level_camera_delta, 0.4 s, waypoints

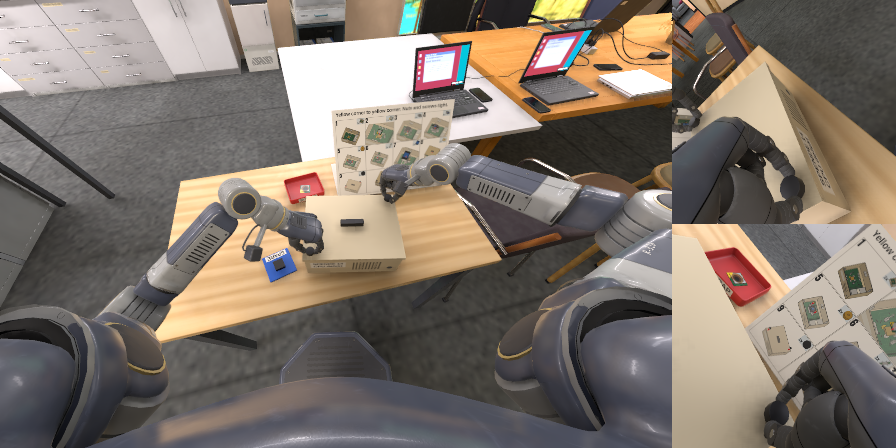R 163 542 449, -1 100 -1, -57 0 82, 8, tips 15 30 124, 15 62 125, 6 44 64, -10 41 57, -22 41 51. L -70 542 265, 0 100 0, -100 0 -6, 8, tips 15 -31 124, 19 -63 126, 7 -44 63, -10 -42 57, -22 -41 52. Base. Head -2 57. Camera 672, 0 84 54, 100 0 0

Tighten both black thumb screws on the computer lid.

R500499499500505500492t503525491i504478490m500501499r499501499l500500500 L500500499500505500492t506477492i500523491m500499500r499499499l500499499 B500500500 E500500
